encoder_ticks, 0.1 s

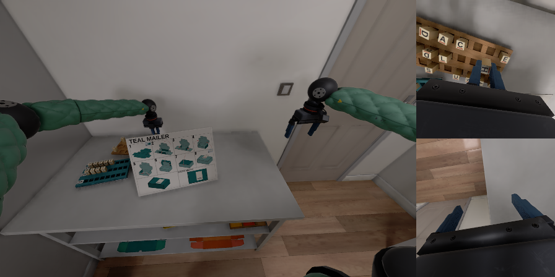R joints 58 82 -51 120 -90 98 -144, 600 -518 1081, 0 0 -100, 0 100 0, 110. L joints 93 31 -113 73 -81 70 33, 950 223 898, 0 1 -100, -11 -99 -1, 19. Torso joints 709. Base. Camera 149 -17 1479, 77 -11 -63, -15 -99 0
2711,2986,1463,3411,1021,3161,409,110,3111,2406,764,2877,1123,2848,2425,19,709,0,0,2048

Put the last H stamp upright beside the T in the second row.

2712,2985,1463,3411,1021,3162,410,110,3124,2458,768,2934,1115,2856,2315,9,709,0,0,2048
